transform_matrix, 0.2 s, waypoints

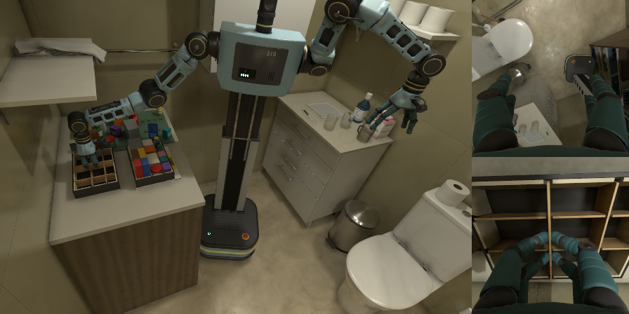R 250 -671 52, 0 0 -100, 90 43 0, 0, tips 19 -8 130, 19 7 131, -19 7 131, -19 -7 131. L 326 464 459, 0 0 -100, 0 -100 0, 112, tips 19 66 131, 19 -66 131, -19 -66 131, -19 66 131. Base. Camera 1070 -127 863, -77 8 -64, -1 99 13
right matrix: -0.435 0.901 -0.002 0.250 0.901 0.435 0.000 -0.671 0.001 -0.002 -1.000 0.052; gripper: 0.000; thumb: 0.019 -0.008 0.130; index: 0.019 0.007 0.131; middle: -0.019 0.007 0.131; ring: -0.019 -0.007 0.131
left matrix: 1.000 0.000 -0.002 0.326 0.000 -1.000 0.000 0.464 -0.002 0.000 -1.000 0.459; gripper: 0.112; thumb: 0.019 0.066 0.131; index: 0.019 -0.066 0.131; middle: -0.019 -0.066 0.131; ring: -0.019 0.066 0.131
base: 0.000 0.000 0.000

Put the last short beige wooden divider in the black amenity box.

right matrix: -0.435 0.901 -0.002 0.250 0.901 0.435 -0.002 -0.671 -0.001 -0.003 -1.000 0.041; thumb: 0.019 -0.003 0.128; index: 0.019 -0.002 0.127; middle: -0.019 -0.002 0.127; ring: -0.019 0.002 0.127
left matrix: 1.000 0.000 -0.002 0.326 0.000 -1.000 -0.001 0.465 -0.002 0.001 -1.000 0.459
